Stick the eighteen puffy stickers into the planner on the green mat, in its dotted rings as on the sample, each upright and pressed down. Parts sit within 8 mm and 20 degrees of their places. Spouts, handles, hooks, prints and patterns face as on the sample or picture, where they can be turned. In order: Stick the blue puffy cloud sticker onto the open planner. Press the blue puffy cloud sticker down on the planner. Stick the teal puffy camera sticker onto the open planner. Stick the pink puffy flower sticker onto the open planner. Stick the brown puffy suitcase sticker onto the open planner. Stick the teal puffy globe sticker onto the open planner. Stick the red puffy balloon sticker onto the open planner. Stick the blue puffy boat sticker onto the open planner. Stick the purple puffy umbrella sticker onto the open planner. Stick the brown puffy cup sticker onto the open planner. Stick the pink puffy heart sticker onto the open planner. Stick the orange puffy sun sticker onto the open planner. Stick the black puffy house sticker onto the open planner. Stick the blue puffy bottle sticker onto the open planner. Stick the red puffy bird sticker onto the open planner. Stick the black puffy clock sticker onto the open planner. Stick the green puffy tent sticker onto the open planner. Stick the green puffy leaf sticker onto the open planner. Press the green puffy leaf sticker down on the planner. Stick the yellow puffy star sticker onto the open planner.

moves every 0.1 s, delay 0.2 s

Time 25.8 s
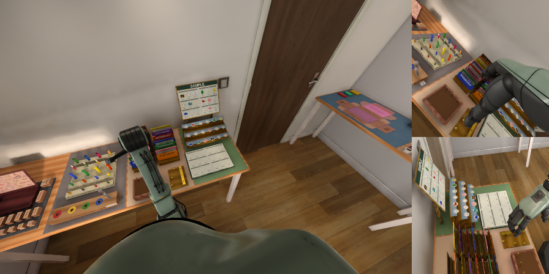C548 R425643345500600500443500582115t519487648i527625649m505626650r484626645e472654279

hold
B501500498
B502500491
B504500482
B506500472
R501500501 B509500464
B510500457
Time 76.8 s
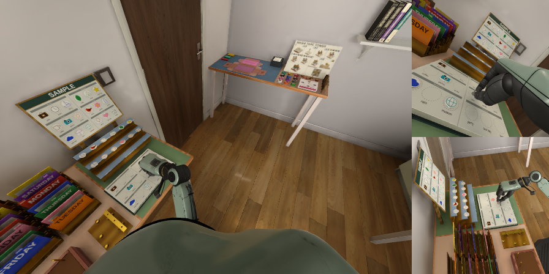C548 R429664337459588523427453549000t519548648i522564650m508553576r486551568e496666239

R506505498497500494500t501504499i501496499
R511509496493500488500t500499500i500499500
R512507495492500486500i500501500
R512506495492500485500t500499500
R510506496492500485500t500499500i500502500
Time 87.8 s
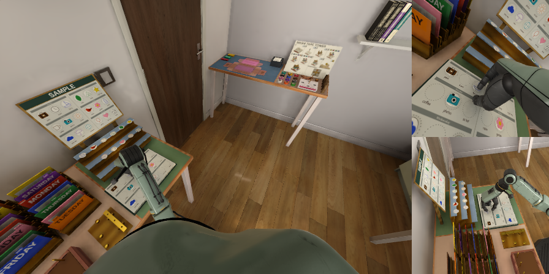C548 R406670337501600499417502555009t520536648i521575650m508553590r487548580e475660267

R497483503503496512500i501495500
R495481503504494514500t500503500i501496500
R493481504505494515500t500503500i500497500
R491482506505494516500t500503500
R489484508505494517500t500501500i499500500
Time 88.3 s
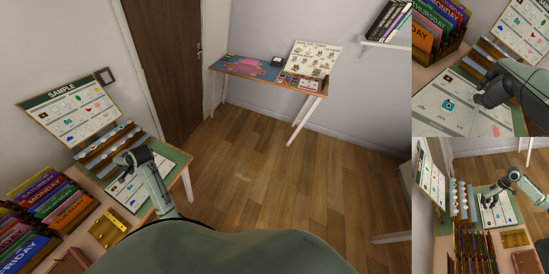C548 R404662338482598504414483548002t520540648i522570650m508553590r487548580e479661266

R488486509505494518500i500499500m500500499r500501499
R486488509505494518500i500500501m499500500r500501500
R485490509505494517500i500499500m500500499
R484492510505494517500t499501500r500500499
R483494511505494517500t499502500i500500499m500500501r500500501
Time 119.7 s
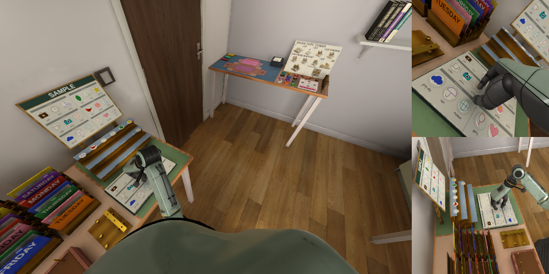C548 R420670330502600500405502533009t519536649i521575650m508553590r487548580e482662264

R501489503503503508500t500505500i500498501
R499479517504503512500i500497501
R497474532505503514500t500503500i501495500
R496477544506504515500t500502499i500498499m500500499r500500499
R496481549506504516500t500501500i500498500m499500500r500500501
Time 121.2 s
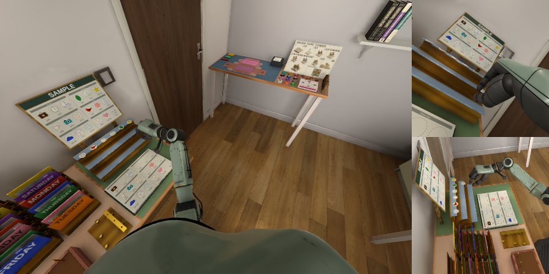C548 R411650388440575528436434539001t519542649i521571651m508553590r487548580e485654285

R489506512502502503500
R491502506
R495500502
R498500500
hold
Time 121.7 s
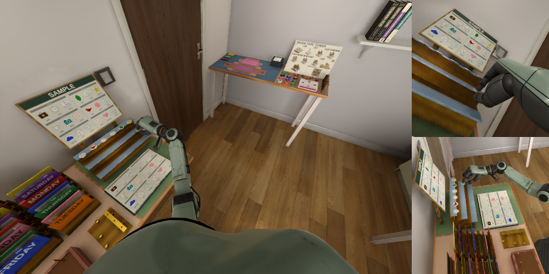C548 R405652399433567533444426538001t519542649i521571651m508553590r487548580e483651290

hold
R500499500t500503500i500497500
R500498500t500506500i501494500
R500497500i501493500
R499495500t500503499
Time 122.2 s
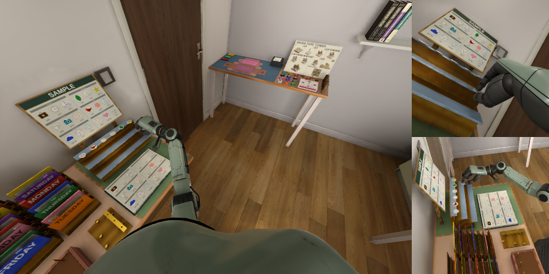C548 R405652399434567533444426538001t519542649i521570651m508553590r487548580e483651290

R499492501t501505498i501496498m500500498r500500499
R500488500t501508497i501493497m500499496r500500496
R506487495499500498500t501510497i501492496
R512488488499500497500m500500496r500500496
R519492480498500496500i502491496m500500496r500500497
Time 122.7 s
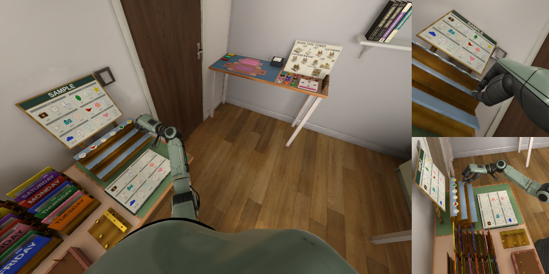C548 R405648399434567533445426538000t520546648i522564650m508552588r487548578e483650291

R525496472497500494500i502490497m500500496r500500497
R528503467496500493500m500500496r500501497
R529509466496501493500m500500496r500501497
R529514465496500493500m500500496r500501497
R528517466496500493500m500500496r500501497
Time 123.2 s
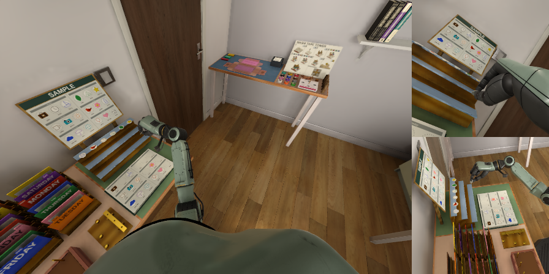C548 R416645387440574531438433541000t519548648i523564650m508552582r487549572e487656283

R527519467496500493500
R526521467496500493500m500501498r500501498
R524523468496500493500
R522524471496500493500
R518521477496500494500
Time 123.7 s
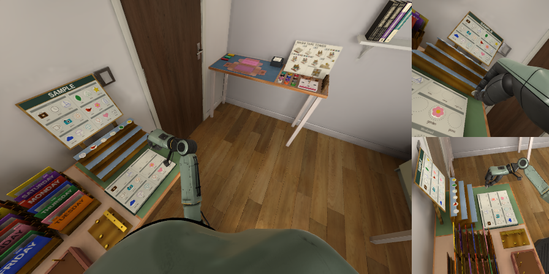C548 R432655368451583527431444547000t519547648i523563650m508552576r487550568e493662266

R513517484497500496500
R507510492
hold
hold
hold
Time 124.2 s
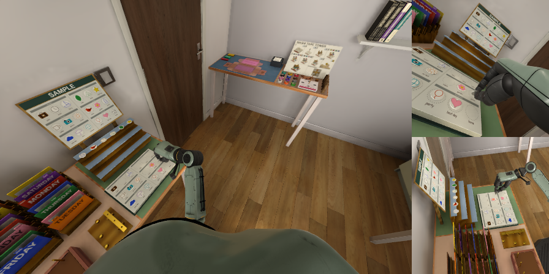C548 R441665357458588523427452550000t519547648i523563650m508553576r487551568e495665255

hold
hold
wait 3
R505504498497500493500t501504499i501495498
R511508496493500487500t500501500i500499500
R512508495492500486500t500499500i500501500
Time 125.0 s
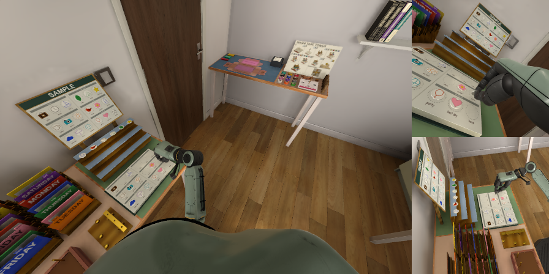C548 R441665357460589522426454550000t519547648i523563650m508553576r487551568e495665255

R511507495492500486500
R510506496492500485500t500499500i500501500
R508505497492500484500t500499500i500501500
R504504499492500485500t500499500i499502500
R501504500493500488500t500499499
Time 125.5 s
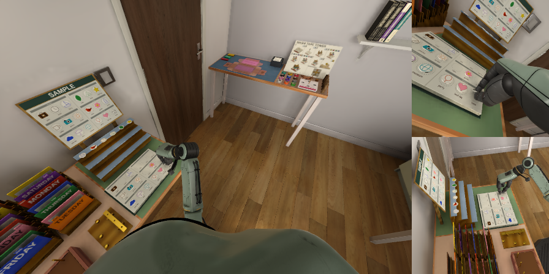C548 R448669354485599508418483554000t519545649i523565650m508553576r487551568e493663263

R501503500496500493500
R501504500498500497500i500501500
Rt500498500
Rt500499500
Ri500501500
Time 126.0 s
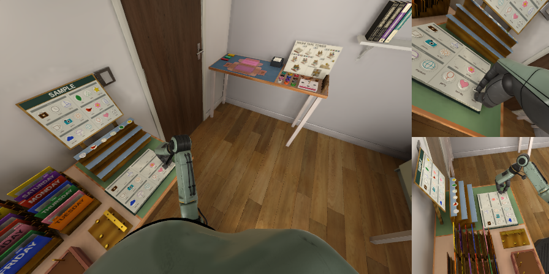C548 R449670353499600500417499555000t519544648i522566650m508553576r487551568e490661271

hold
hold
R502504499499500499500t500497500i500504500m500500501r500500501
R503504499499500498500t500492501i499510500m500498504r500498506
R503504498499500498500t500490501i499512500m500499508r500499506
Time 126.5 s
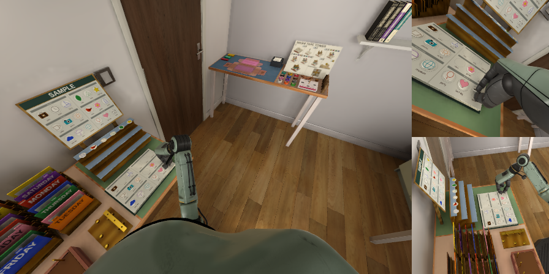C548 R449670353500600500417500555000t519543648i522567650m508553576r487551568e490661271

R503504498499500498500t500494501i498511500m500499506r500499507
R502503499t500499500i498510501r500499506
R502502500499500499500i498508501m500500503r500499505
R503499500i498507502
R505496499t500501500i498506502m500500503r500500502
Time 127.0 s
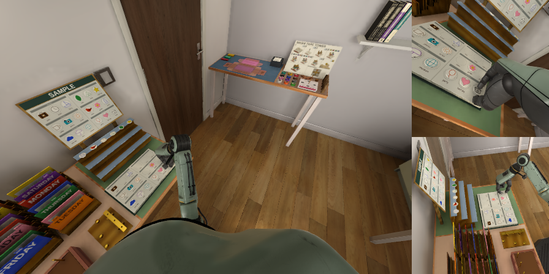C548 R451670352502600499417503555010t519535649i521576648m508552583r487548577e490661271

R506496498i498503501m500500503
R505499498i500496500
R503503499i501493500m500501502
R501505500m500501502
R500506500
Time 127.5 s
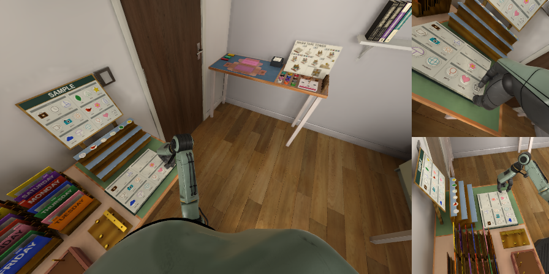C548 R453669351502600498417503555011t519536649i520581650m508551588r487548580e491661271

R501507500
R501507499i500498499
hold
hold
R501507499i500498500
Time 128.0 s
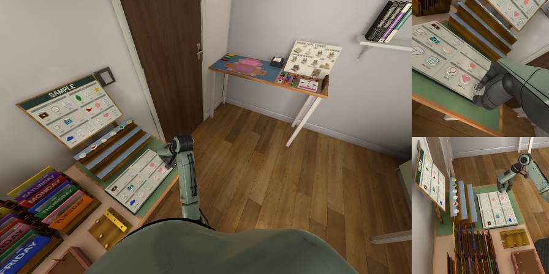C548 R453670352502600499417502555010t519536649i520577650m508552590r487548580e491661271

R501505499499500499500t500502500
R501498499501499503500t500505500i500496500
R498490500503499507500i501495500
R486479499505500509500t500504500i501495500
R473472497505500509500t500501500i500499500m500500499r500500499
R463473496505500509500t500501500i500499500
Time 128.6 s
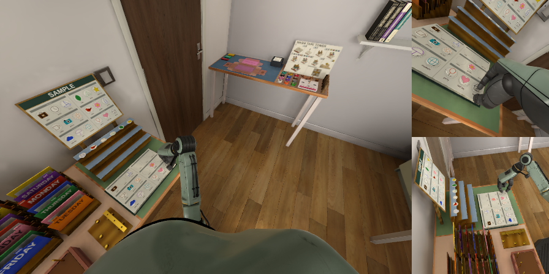C549 R453668352496600501416496555004t520540649i521574650m508552590r487548580e492661269

R459477496505500510500m499500500r500500499
R457480495505499510500i500499500m500500499
R456482495505499510500m500500501r500500501
R455484496505500511500
R454486496505500511500
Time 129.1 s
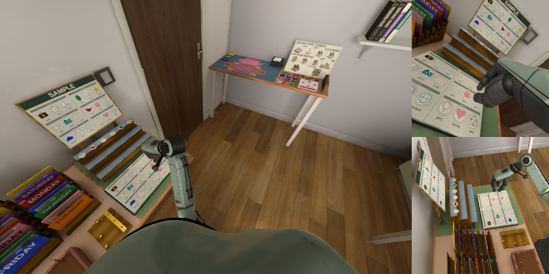C548 R433654350479597511419476553001t520541649i521571650m508552589r487548579e488661269

R454488495506499511500
R454488495506499511500
R453489496506500511500
R453490496506500511500
R453492496505500511500
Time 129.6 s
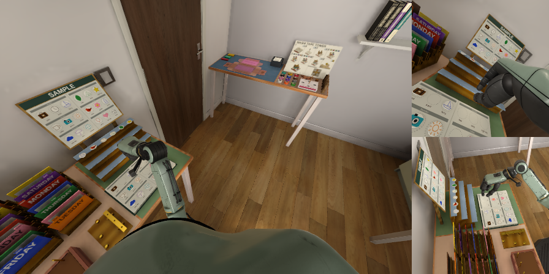C548 R406646348461590520424456549001t520542649i521571650m508552590r487548580e483662266

R452493496505500511500
R452494496506500511500
R453496496506500510500
R457499496505500509500
R463502497505500508500
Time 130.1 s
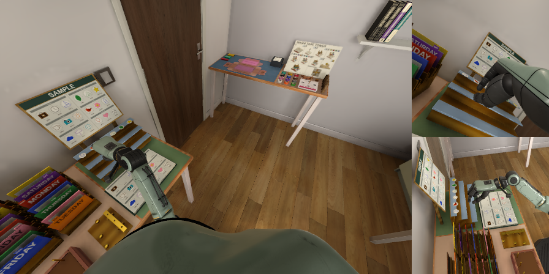C548 R379641346444578528435438543001t520542649i521571650m508552590r487548580e477661263

R470505498504500507500
R478507499503500506500
R485506501
R491502504
R496500503
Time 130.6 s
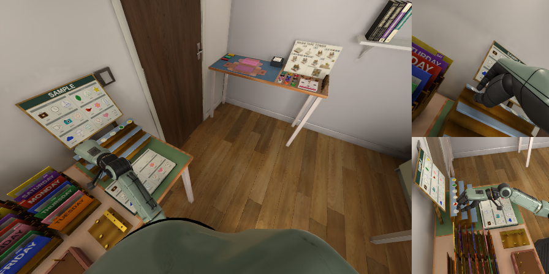C548 R360641345434568533443427538001t520542649i521571650m508552590r487548580e472660263

R499500501
hold
hold
R500499500t500504500i500497500
R500498500t500505500i501496500
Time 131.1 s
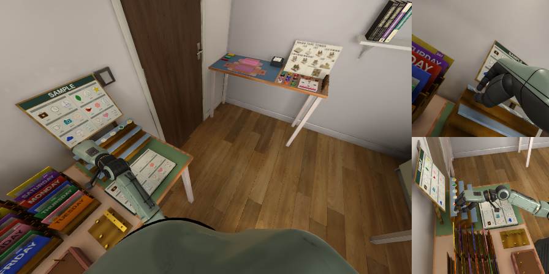C548 R357642346434567533444426538001t520542649i521571650m508552590r487548580e471660263

R500497500t500505500i501496500
R499495501t500502499i501495500
R499491501i500496500
R501488501i500496500
R509488500500500499500t500505499i500498499m500500499r500500499
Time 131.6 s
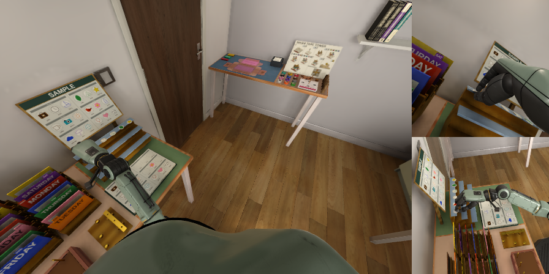C548 R357641346434567533444426538000t520545649i522566650m508552590r487548580e470660264

R519489501499500498500t501509498i501495497m500500496r500500497
R532494505498500496500t501511497i502493496r500500496
R542500510497500495500i502491497m500500496
R547507513497501495500t500507498m500500496r500500497
R549512514497501494500m500500496r500500497
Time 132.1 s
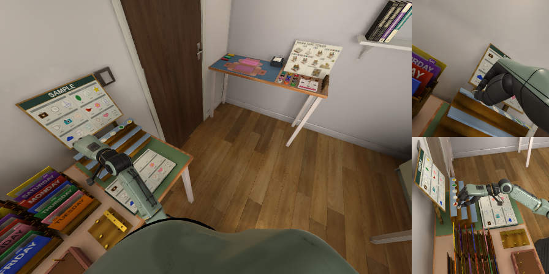C548 R366635347436570533442429539000t520548648i522565650m508553587r487548577e472660265

R548516514496500493500t501507498m500500496r500500497
R547519515496500494500t501508498m500500496r500501497
R546522516497501494500m500500496r500501497
R545523516497501493500
R544525515496501493500m500501497r500501497
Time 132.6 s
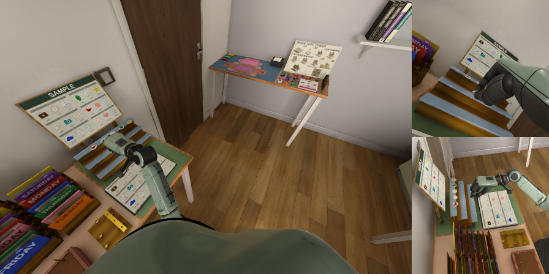C548 R392642354444578529435437543000t520548648i523564650m508553580r487549573e482662264

R544526515496501493500
R542527515497500494500
R538527514497500494500t501508497r500502498
R530523511498501495500
R521518507498501496500
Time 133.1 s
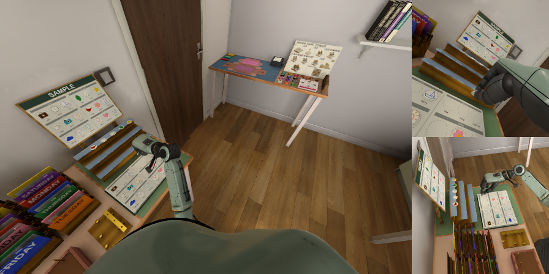C548 R417656362453585524429448548000t520548648i523564650m508554576r487550569e489663264

R510510503
R503503501
hold
hold
R505504498497500494500t501506498i500493497
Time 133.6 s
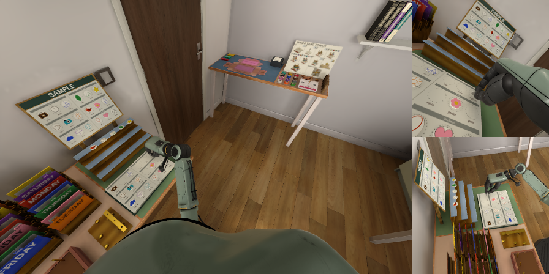C548 R427665365458588522427453550000t520548648i523564650m508554576r487552567e491663264

R511508495494500488500t500502499i500498499
R513507495493500486500t500499500i500501500
R512506495492500485500
R510506496491500484500t500499500i500501500
R508505497491500484500t500499500i500501500
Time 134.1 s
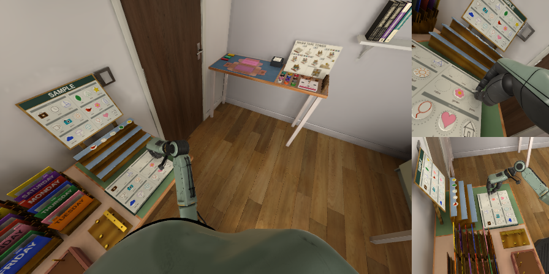C548 R432668363474595514421470553000t519547648i523565650m508554576r487552567e490662267

R504504499492500486500t500499500i500502500
R501504500494500488500
R500503500496500492500
hold
hold
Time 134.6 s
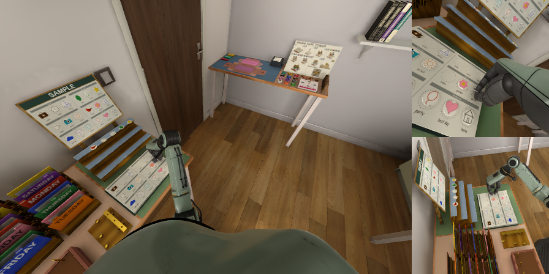C548 R436670362499600501417498555000t519545648i523567650m508554576r487552567e485658277

R502504499t501498499i500502500
R502504499499500499500t501493500i500506500m500499503r500498504
R503504498499500498500t500488500i498510500m500497505r500497507
R503503498499500498500t499487501i498512501m500499508r500497508
R503503498499499498500t499493500i497512501m500500505r500499507
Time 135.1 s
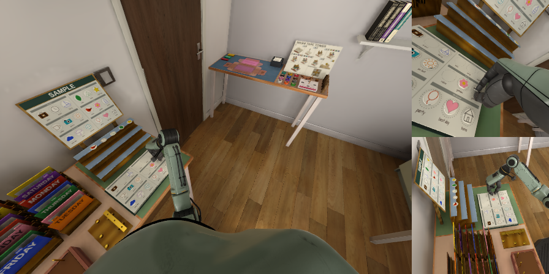C548 R436670361500600500417501556000t521543648i523569649m508553578r487551569e485657279

R502502499t499500500i497511501m500500503r500499505
R503499500499500499500t500503500m500500503r500500504
R504496500i498507502
R506496499i499502501m500500503
R506498498i501495500m500500503
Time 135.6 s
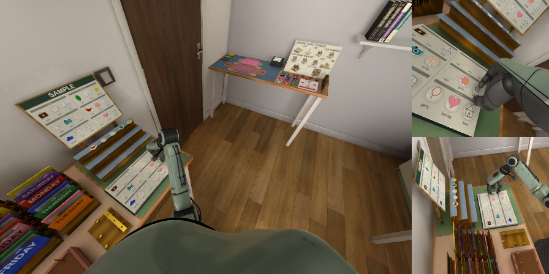C548 R438669360503600498417504555013t519535648i520582650m508552586r487548579e484657279

R504503498i501493499
R501506499m500501502
R499506500i500497500
R500507500
hold
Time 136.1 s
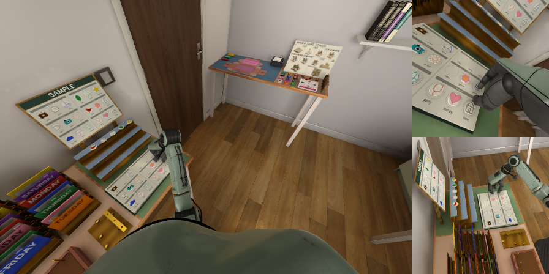C548 R440670360503600498417503555010t520536648i521577650m508552589r487549580e485657279

hold
hold
R500498500501499503500t500502500i500497500
R498489500502497508500t500503500i501496500
R487477500503495512500t500503500i501495500
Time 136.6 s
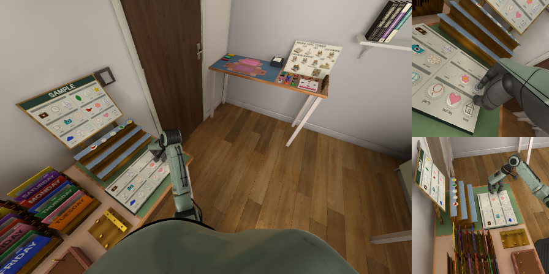C548 R440670360501600499416502555009t520536648i521576650m508552589r487549580e485658278

R476469499504494514500t500503500i501496500
R466469499505494516500t500503500i500497500
R460473499505494517500t500503500i500498500
R457477499505494517500t500503500
R456479499505494517500t500499500m500500499r500500499
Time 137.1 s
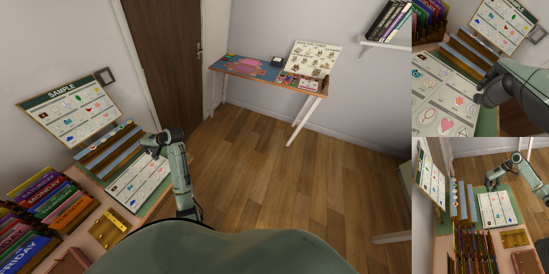C548 R427656360476597505414476546001t520541648i522570650m508552590r487549580e486657279

R455482499505494518500t499500500m499500500r500499500
R454485500505494518500r500499500
R452487500505494518500t500501500i500499500m500500499r500500499
R451489499506494518500
R452492499506494518500
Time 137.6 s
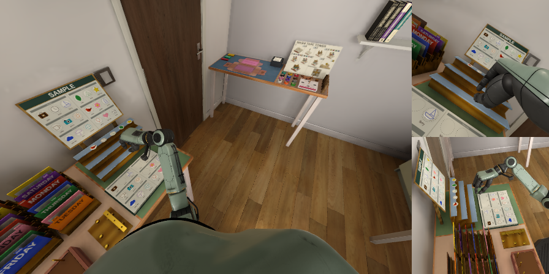C548 R401645360446584509422446532000t519542648i522569650m507552589r487548579e482657279

R452494500505494518500t500499500m500500501r500500501
R456497500505495516500t500501500i500499500m500500501r500500501
R461502500504496513500t500501500m500500499r500501500
R469506500503497510500t500501500r500500499
R477507500502498507500t500499500i500501500m500500501r500500501
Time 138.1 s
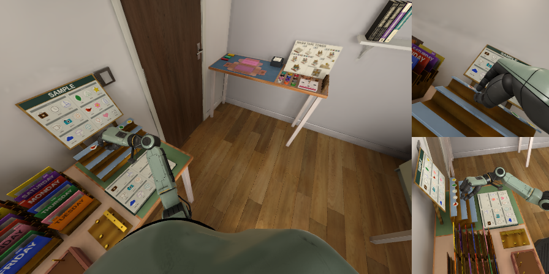C548 R374640359423563509439423518000t520542648i522568650m508552589r487548579e476655281

R488505500t500501500
R497502500
hold
hold
R498500500
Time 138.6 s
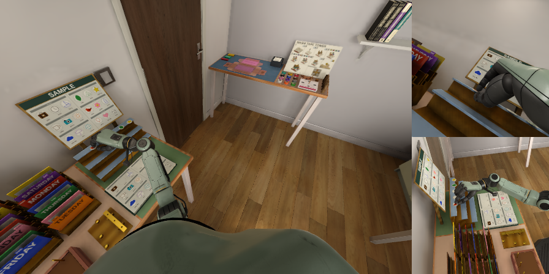C548 R366642359418556508445418514000t520544648i522569650m508552590r487549580e472653282

R496499500
R496496500
R497494500
R498494500
R499494500
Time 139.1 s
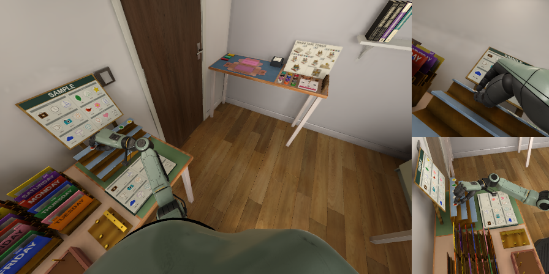C548 R365641359418556508445418514000t520543648i522569650m508552590r487549580e471653282

R499492500t500502500
R501490499
R508490496500501498500t500502500
R516490494499501496500
R527494490499502494500
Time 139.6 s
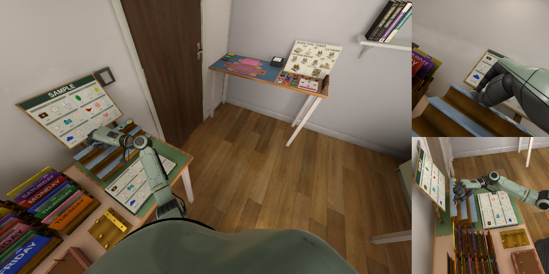C548 R365637359418557508445418514000t519544649i522569650m508552590r487549580e470652283

R536501488499503491500
R541511487498503490500
R541517487498503489500
R540522488498503489500
R539525489497503489500t500499500
